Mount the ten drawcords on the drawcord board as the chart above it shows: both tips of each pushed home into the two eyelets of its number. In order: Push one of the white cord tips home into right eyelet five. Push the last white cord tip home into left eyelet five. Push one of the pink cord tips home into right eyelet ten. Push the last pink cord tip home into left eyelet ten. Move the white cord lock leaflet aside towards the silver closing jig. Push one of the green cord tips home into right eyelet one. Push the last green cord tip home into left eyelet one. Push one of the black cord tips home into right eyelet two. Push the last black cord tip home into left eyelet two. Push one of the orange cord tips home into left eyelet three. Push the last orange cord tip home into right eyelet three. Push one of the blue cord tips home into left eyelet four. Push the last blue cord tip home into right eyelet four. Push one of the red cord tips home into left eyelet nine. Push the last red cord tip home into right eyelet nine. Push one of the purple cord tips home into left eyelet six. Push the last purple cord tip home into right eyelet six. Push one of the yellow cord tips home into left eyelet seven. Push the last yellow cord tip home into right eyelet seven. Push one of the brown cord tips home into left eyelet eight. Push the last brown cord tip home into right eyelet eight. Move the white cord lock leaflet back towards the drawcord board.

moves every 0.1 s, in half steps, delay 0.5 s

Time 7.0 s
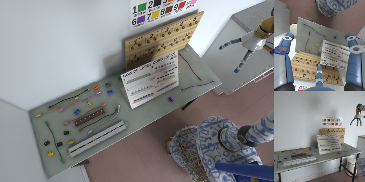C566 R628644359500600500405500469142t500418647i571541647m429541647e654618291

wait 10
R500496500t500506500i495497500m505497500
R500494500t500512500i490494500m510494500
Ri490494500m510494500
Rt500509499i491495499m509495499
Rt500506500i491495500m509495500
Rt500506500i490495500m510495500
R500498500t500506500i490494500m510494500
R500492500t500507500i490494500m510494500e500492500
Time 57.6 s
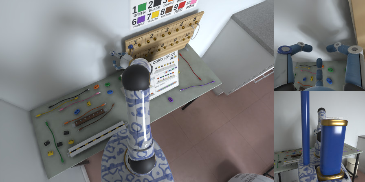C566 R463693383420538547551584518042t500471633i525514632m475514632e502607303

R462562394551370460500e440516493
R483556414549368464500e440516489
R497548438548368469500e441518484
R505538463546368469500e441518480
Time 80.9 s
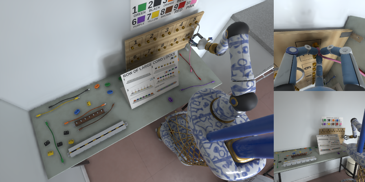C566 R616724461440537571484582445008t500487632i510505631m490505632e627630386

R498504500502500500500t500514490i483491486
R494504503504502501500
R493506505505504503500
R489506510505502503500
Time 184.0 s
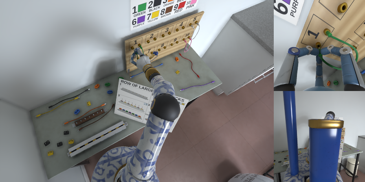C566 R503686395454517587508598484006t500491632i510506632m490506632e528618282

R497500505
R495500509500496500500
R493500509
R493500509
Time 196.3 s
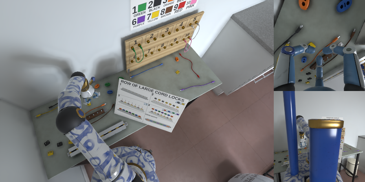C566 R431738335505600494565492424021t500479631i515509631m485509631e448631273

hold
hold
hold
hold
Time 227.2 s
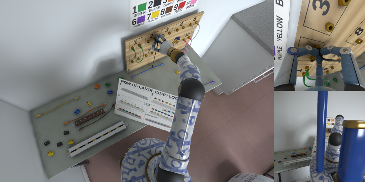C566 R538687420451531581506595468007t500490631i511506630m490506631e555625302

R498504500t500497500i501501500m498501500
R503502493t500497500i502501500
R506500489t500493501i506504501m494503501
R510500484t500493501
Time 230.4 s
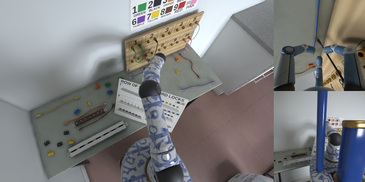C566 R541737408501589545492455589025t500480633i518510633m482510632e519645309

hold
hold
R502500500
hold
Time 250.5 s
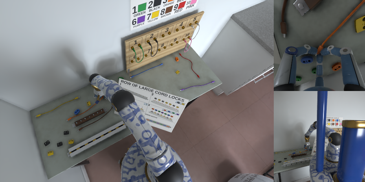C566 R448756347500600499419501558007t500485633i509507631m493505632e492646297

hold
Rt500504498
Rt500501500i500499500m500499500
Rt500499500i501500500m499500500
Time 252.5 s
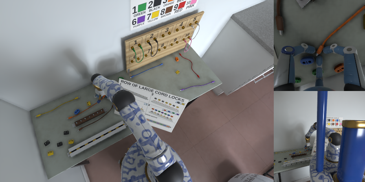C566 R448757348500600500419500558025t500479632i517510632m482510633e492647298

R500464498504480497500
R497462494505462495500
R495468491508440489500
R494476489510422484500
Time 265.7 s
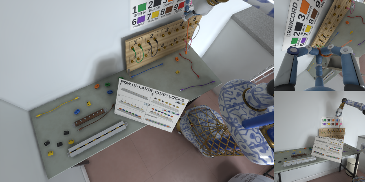C566 R560615396472582550538558428008t500489631i512506632m489505632e651596350

hold
hold
hold
R501498510
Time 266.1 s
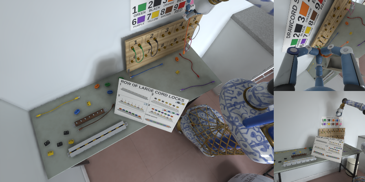C566 R561615396472582551538558428008t500489631i512506632m489505632e652596351

R503500522500498500500
R506506538502498498500
R507516547504496497500
R505536550505494495500
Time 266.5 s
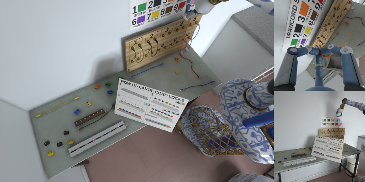C566 R561615396472582551538558428008t500489631i512506632m489505632e652596351

R503558550507494493500
R500582538508494489500
R496600525510494486500
R494612513512494486500
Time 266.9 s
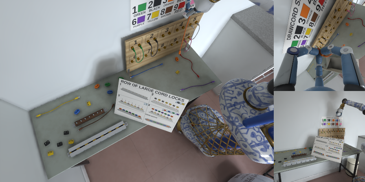C566 R561616402472581551539558429008t500489631i512506632m489505632e652597353

R493618507512494486500
R491622505512494486500
R491622507512494486500
R491618509512494486500
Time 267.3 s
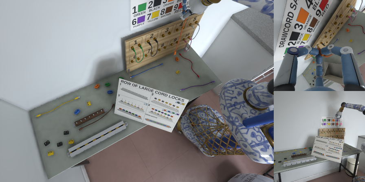C566 R562630411475581554546559434008t500489631i512506632m489505632e654597356

R489610510514496486500
R486598516514498488500
R483582521515498490500
R483562525513500492500
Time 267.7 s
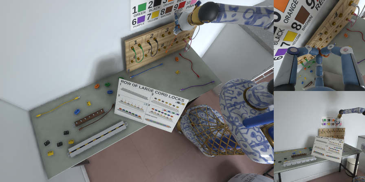C566 R560656413481578560555559441008t500489631i512506632m489505632e650600357

R483542525510502497500
R487526522508502499500
R490514518506500499500
R494506511
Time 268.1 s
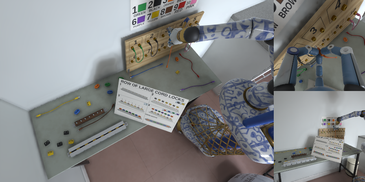C566 R558678416487573567562559448008t500489631i512506632m489505632e641608358

R497500507
R499500504
hold
hold
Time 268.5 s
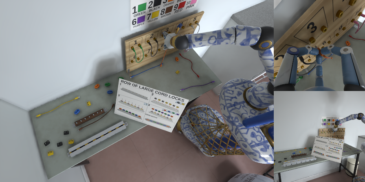C566 R555686421490569572564560452008t500489631i512506632m489505632e635615359

hold
hold
hold
hold
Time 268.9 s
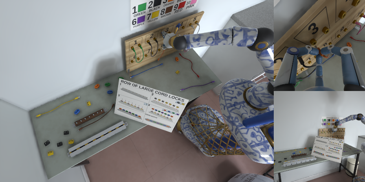C566 R554687422490568572564560452008t500489631i512506632m489505632e635615360

hold
hold
R502500502
R503500504500502500500
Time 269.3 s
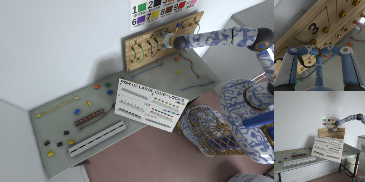C566 R554687422490568572564560452008t500489631i512506632m489505632e635615360

R499500508t500500499
R497502510500502500500
R497502510
R497500510
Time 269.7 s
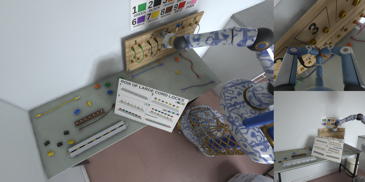C566 R554687422490568572564560452008t500489631i512506632m489505632e635615360

R496498511t500500501
R494500511t500503499i492496495m508496495
R495500509
R495498509t500502498
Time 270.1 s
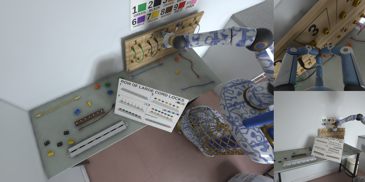C566 R554687424491568573563560451008t500489631i512506632m489506632e634617361

hold
hold
R500500502500500500500
hold
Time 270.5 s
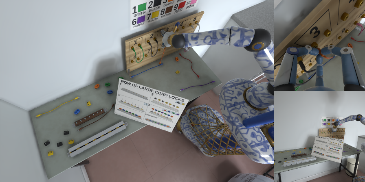C566 R553688426491568572564560451008t500490631i511507632m489506632e633618361

Rm508497495
hold
hold
R499498506
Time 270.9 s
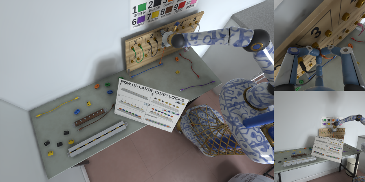C566 R552687426491568572564560451007t500491629i511507632m489505632e633619361

R497498508
hold
R499498508502500502500
Ri493496495
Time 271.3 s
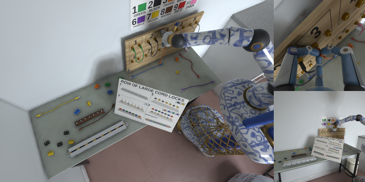C566 R553687426491568572564560451007t500491629i511506632m489505632e633619361

hold
hold
R499500504t500499501i494497496m506498496
R500500500t500495502i499499498m501501498
R502500500t500491503i504502500m496504500
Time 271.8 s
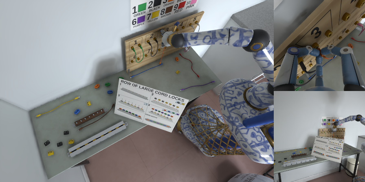C566 R552687426491568573563560451007t500491629i511506632m489505632e633619361

Rt500491503i505503501m495505501
R502500500502500502500i506504502m494505502
R502502498509496507500i503502501m496503501
R504502497520492511500t500498501m498501501
R505504495529490516500
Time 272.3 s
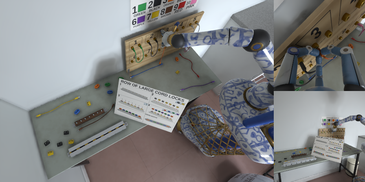C566 R553687426491568573563561452009t500489630i512506631m489505631e633618361

R505506495529490518500m501499500
R503506495522492515500t500501500
R504502497513494508500t500506500i496498500m505497499
Rt500505500
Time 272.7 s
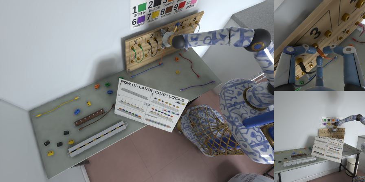C566 R553688426487564576562565456022t500482632i517509633m483510633e634616359

Rt500505500i496498500m505497500
Rt500504500i496498500m504498500
Rt500502500i496498500m504498500
Rt500499500i498499500m501500500
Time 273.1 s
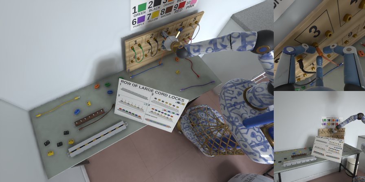C566 R553688426476548585556578472022t500481633i517509633m484509633e634613354

R500502500t500505496i493496494m508495494
Rt500511492i486492488m514491488
Rt500515489i482490483m519489483
Ri483491485m518490484
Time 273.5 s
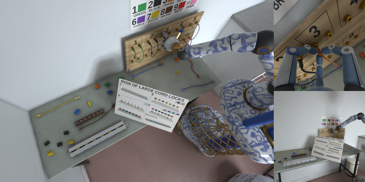C566 R554688426475546585556578474012t500487633i513507633m488507633e634613353

Ri484492487m517492486
Ri483491486m518491485
Rt500515490
hold
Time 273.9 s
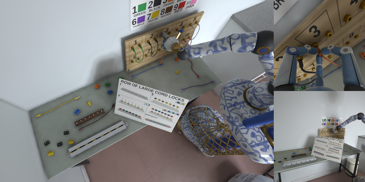C566 R554688426475546585556578474009t500487632i511506632m490505632e634613353

hold
R501504504500500500500
R501504506
R499504510502500500500
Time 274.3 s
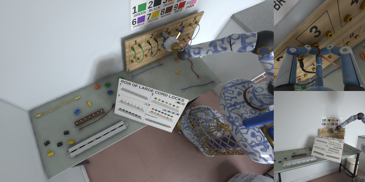C566 R553688426475546585556579474008t500487632i511505631m490504631e634613353

R496504517
R495504521
R493506523
R493506523
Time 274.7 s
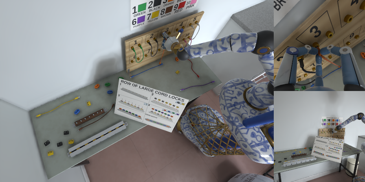C566 R553688426475546585556579475008t500487632i511505631m490504631e634613353

R495506521
R497506519
hold
hold
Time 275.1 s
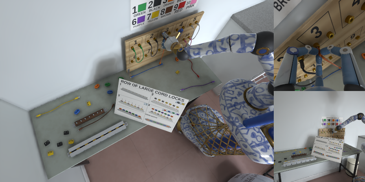C566 R553688426474545586556579475007t500489632i511506631m490505631e633614354

R498506516t500508495i489493493m512494492
Rt500501499i497498499m503499499
R500506514t500499500i500500501m500500501
R501506510t500498500i501501500m499501500
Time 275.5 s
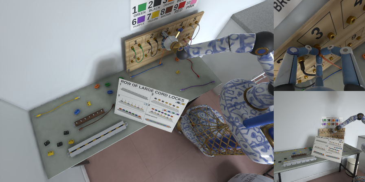C566 R552688427474545586556579475007t500489631i511506631m490505631e633614354

R503504504t500497501i501501500m499501500
R504502499t500497501i502501499m498502499
R505500491t500492501i505504500m494505500
R506494487t500492502i506504501m494505501
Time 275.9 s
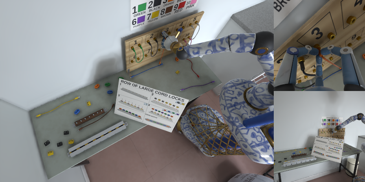C566 R552688428474545586556579475008t500489630i511506631m490505631e633614354

R507480481i504502501
R509468476t500498501i502501501
R510452474498502502500i500500501
R513444476497504507500t500501500
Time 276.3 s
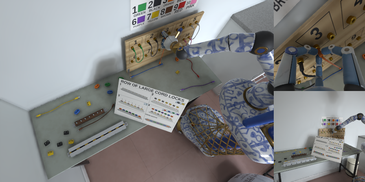C566 R553688428475545586556579475013t500485631i513507631m488506631e633614354

R513462480490510518500
R512490484485518533500
R508528489477528550500
R506560489471536563500
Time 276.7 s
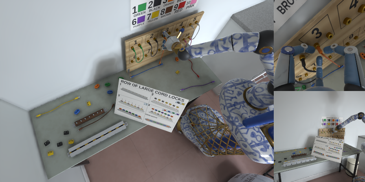C566 R554684423475545586556579475026t500479633i518510632m482510632e637609351

R507580491466542572500
R507586491465544576500
R509588491463548576500
R509590491462550574500
